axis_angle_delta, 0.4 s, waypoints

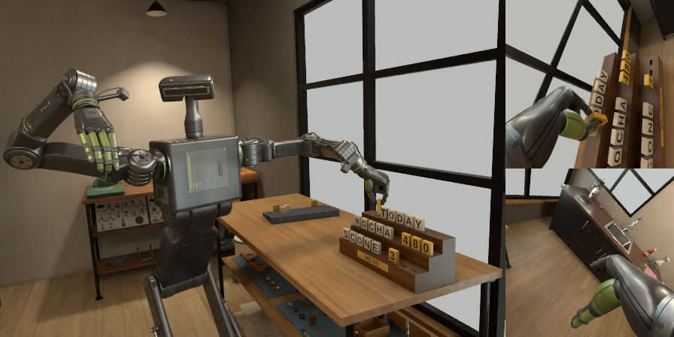R 302 -386 466, 0 0 -100, 100 0 0, 96, tips 15 -12 123, 21 106 124, 4 106 125, -13 107 122, -28 104 102. L 428 511 225, -6 23 -97, -89 -46 -6, 1, tips 15 -35 124, 16 -57 126, 7 -45 63, -11 -43 56, -22 -42 51. Base. Camera 1204 -617 566, -80 58 -15, 60 80 -6

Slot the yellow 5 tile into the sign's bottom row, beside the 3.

right position: 0.2 -0.1 -0.1; rotation: 0.61 0.79 0.10 0.1; thumb: 0.0 0.0 0.0
left position: 10.8 -7.0 -2.1; rotation: 0.01 0.01 1.00 23.0; gripper: 0.0; thumb: 0.2 -1.5 -0.5; index: 0.2 1.5 -0.5; middle: 0.0 0.1 0.0; ring: 0.0 0.0 0.0; little: 0.1 0.0 0.0
base: 0.0 0.0 0.0
